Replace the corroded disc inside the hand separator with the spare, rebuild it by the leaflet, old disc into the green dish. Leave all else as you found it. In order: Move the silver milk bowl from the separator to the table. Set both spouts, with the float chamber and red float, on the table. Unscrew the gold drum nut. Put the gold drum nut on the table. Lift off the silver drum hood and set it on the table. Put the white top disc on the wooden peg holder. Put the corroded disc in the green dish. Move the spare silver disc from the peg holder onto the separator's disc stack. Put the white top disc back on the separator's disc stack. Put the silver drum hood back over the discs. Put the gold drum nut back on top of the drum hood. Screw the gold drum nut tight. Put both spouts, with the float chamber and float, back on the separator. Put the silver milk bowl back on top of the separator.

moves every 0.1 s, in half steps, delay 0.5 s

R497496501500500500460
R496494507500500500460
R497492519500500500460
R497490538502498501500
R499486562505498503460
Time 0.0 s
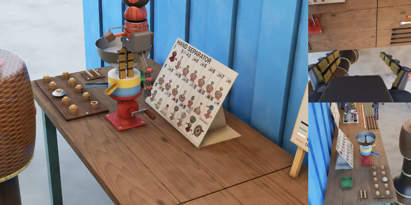C526 R490654589500600500544500410132e419509602

R499480584507498504460
R501476598509496504460
R499476606511496505460
R498476608513496506460
R498476608513496506460
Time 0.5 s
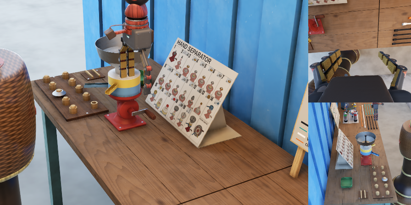C526 R490652597499600502545502411115e418508605

R500474609513494506460
R500474609514494507466
R500476609514496507500
R498476608513496506500
R498476608513496506500
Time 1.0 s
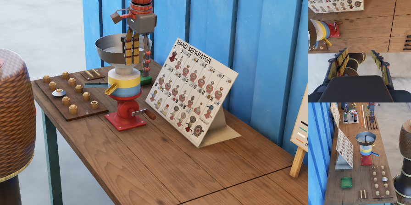C526 R491646626494599510548512413065e418507613

R500476600511496505500
R501480589511498505500
R500484567
R499488544506498501500
R498492521
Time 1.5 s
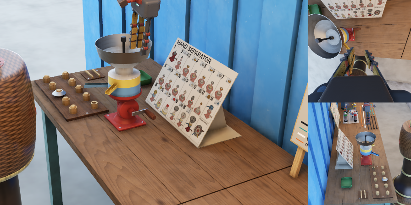C526 R492641652488598518550522416036e419508622

hold
hold
R499498497
hold
R498496499
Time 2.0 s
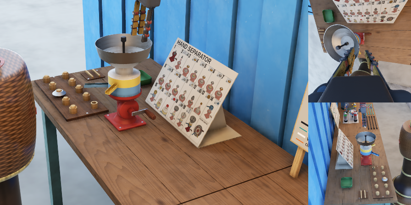C526 R492638668486596523551527419036e421509628

hold
R497494496
hold
hold
hold
R497506501
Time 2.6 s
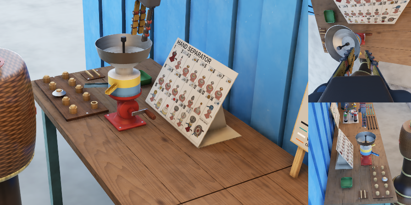C526 R492638668486596523551527419036e421509628

R496520505
R491542509
R488558514
R485570517
R485570517
R487560514500500500500
